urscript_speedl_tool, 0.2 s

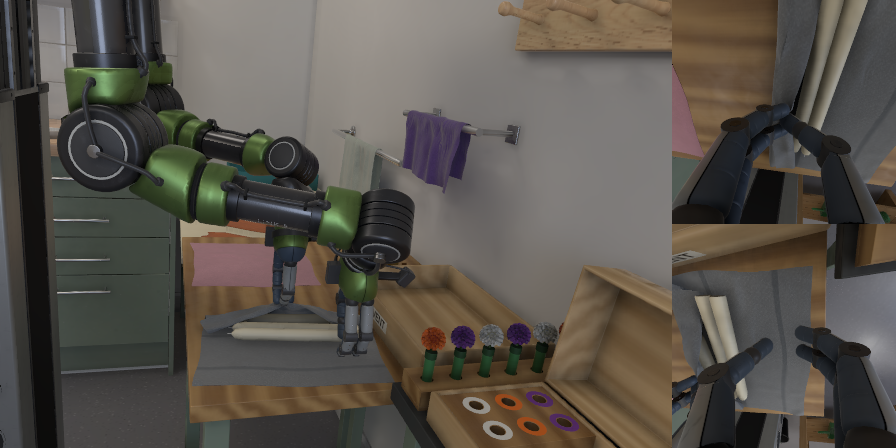R 57 395 737, -3 99 13, 23 13 -96, 24, tips 0 -21 146, 12 20 147, -12 20 147. L -52 393 865, -3 99 14, 20 14 -97, 0, tips 0 4 145, 12 -3 147, -12 -1 146. Camera 455, 3 28 96, 99 -10 0

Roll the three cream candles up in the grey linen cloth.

speedl(in_tool([0.000, 0.000, 0.000, 0.00, 0.00, 0.00]), a=5) # right
rq_move(208) # right
set_thumb([0.000, 0.000, 0.000]) # right
set_index([0.000, 0.000, 0.000]) # right
set_middle([0.000, 0.000, 0.000]) # right
speedl(in_tool([0.001, 0.012, -0.025, 0.00, 0.00, 0.00]), a=5) # left
rq_move(255) # left
set_thumb([0.000, 0.000, 0.000]) # left
set_index([0.000, 0.000, 0.000]) # left
set_middle([0.000, 0.000, 0.000]) # left
